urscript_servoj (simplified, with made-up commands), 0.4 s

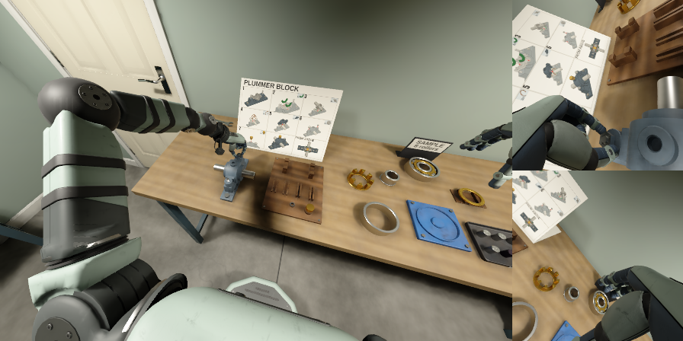R joints 169 58 47 103 80 -19 -52, 449 -356 343, 0 0 -100, 100 0 0, 81, tips 13 -10 103, 18 89 104, 3 90 105, -11 90 102. L joints 128 29 17 90 -2 -20 -60, 582 207 87, -2 -1 -100, -72 69 0, 8, tips 13 -25 104, 14 -54 105, 6 -37 56, -8 -34 50. Torso joints 722. Base. Head 14 52. Camera 128 19 598, 60 15 -79, 25 -97 0
right: servoj([2.9573, 1.0169, 0.8139, 1.7952, 1.3922, -0.3313, -0.9048])
right: rq_move(0)
right: set_thumb([0.013, -0.010, 0.103])
right: set_index([0.018, 0.089, 0.104])
right: set_middle([0.003, 0.090, 0.105])
right: set_ring([-0.011, 0.090, 0.102])
left: servoj([2.2363, 0.4991, 0.2908, 1.5689, -0.0321, -0.3534, -1.0509])
left: rq_move(229)
left: set_thumb([0.013, -0.025, 0.104])
left: set_index([0.014, -0.054, 0.105])
left: set_middle([0.006, -0.037, 0.056])
left: set_ring([-0.008, -0.034, 0.050])
set_torso([0.722])
set_base([0.000, 0.000, 0.0000])
set_head([0.2485, 0.9022])

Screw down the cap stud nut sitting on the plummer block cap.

right: servoj([2.9543, 1.0146, 0.8135, 1.7919, 1.3902, -0.3316, -0.9059])
left: servoj([2.2830, 0.2948, 0.4267, 1.7533, 0.5596, 0.1048, -0.0398])
left: rq_move(223)
left: set_thumb([0.013, -0.024, 0.104])
left: set_index([0.014, -0.055, 0.105])
left: set_middle([0.006, -0.037, 0.055])
